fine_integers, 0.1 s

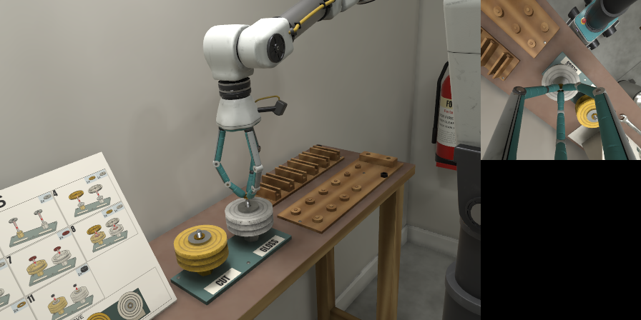R 438 87 115, 0 0 -100, -34 94 0, 8, tips 0 -10 199, 9 5 199, -8 5 200. Base. Camera -158 565 515, 72 -57 -39, -65 -75 -10
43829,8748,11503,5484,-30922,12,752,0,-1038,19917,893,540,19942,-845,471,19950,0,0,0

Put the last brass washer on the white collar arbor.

43896,8863,11167,5479,-30926,7,0,0,-341,19705,-9,36,19613,152,-134,19549,-1,14,-1
